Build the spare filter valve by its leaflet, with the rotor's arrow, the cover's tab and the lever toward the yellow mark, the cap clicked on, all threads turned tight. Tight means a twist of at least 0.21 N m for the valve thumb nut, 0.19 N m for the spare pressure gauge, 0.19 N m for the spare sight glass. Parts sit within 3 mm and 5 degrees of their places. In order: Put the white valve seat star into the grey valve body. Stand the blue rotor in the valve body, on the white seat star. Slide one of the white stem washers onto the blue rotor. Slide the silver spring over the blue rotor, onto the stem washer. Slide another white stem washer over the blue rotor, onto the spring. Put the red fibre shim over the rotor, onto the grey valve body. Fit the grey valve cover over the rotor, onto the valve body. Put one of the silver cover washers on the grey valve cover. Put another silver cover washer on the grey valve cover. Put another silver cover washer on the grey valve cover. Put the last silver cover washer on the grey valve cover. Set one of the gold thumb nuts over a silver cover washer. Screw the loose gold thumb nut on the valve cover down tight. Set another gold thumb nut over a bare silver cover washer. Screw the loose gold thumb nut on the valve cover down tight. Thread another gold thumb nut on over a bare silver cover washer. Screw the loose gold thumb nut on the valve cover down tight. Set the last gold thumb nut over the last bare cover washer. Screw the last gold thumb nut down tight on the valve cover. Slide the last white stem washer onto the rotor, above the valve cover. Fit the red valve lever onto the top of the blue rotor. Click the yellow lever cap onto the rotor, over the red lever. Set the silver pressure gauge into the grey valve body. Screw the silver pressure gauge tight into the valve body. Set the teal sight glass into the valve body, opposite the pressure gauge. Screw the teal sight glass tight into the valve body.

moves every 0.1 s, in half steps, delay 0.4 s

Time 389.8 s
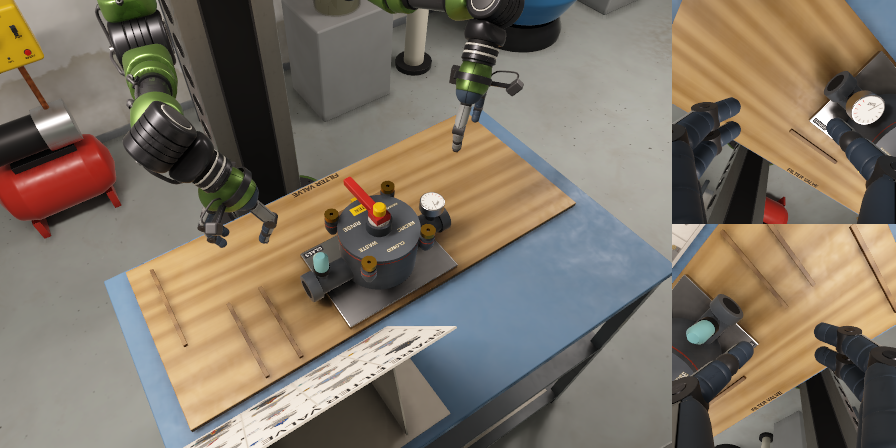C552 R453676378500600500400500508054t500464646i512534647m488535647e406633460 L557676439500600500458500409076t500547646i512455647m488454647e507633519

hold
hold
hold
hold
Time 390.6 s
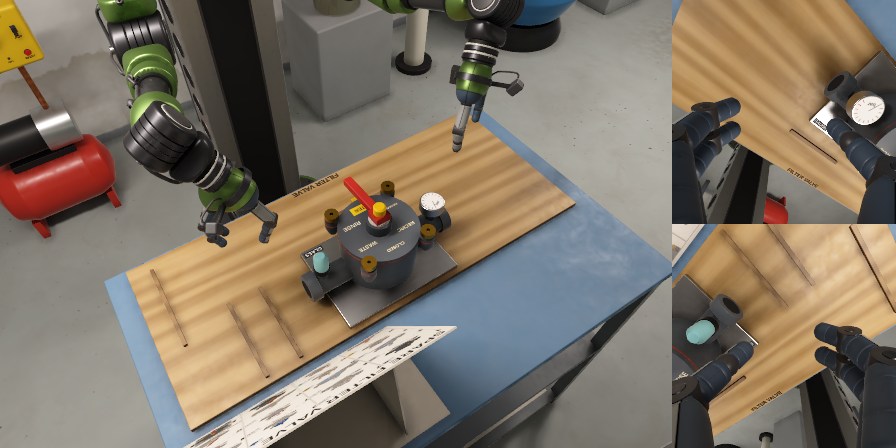C552 R453675378500600500400500508054t500464646i512534647m488535647e406633460 L557676439500600500458500409076t500547646i512455647m488454647e507633519

done
